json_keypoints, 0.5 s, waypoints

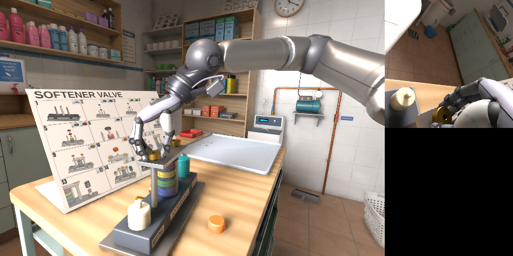R 465 -57 152, -1 -1 -100, 74 67 -1, 19, tips 13 24 105, 19 55 106, 3 56 105, -11 49 102. Base. Camera 232 201 271, 50 -85 -19, -86 -51 3
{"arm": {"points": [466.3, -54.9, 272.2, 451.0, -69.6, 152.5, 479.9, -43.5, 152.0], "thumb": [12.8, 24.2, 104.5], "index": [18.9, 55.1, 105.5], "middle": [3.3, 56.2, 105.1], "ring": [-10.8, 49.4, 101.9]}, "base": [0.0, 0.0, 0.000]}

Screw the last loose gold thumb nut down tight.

{"arm": {"points": [467.9, -56.1, 272.4, 455.9, -52.7, 152.5, 479.1, -60.6, 152.4], "thumb": [13.4, 37.3, 101.0], "index": [17.7, 46.0, 103.2], "middle": [3.4, 51.6, 103.8], "ring": [-10.8, 49.3, 101.9]}}
